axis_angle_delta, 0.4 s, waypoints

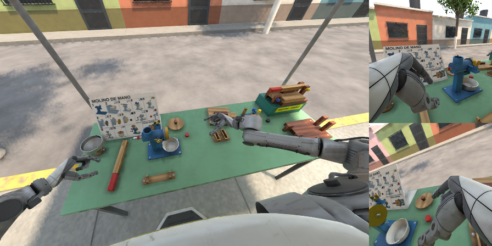R 561 -248 198, 3 83 -56, 100 -6 -4, 64, tips 10 -3 134, 16 106 136, 7 47 80, -11 43 71. L 422 333 212, 17 -67 -72, -93 13 -34, 20, tips 14 -25 134, 17 -76 135, 7 -47 80, -10 -43 71. Base. Head -12 49. Camera 129 -16 759, 64 -13 -75, -20 -98 0

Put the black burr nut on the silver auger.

right position: 0.0 -14.6 0.7; rotation: -0.83 -0.55 -0.12 11.3; gripper: 6.4; thumb: 0.0 0.0 0.0; index: 0.0 0.0 0.0; middle: 0.0 0.0 0.0; ring: 0.0 0.0 0.0
left position: 0.0 0.0 0.0; gripper: 2.0; thumb: 0.0 0.0 0.0; index: 0.0 0.0 0.0; middle: 0.0 0.0 0.0; ring: 0.0 0.0 0.0
head: 0.1 0.1
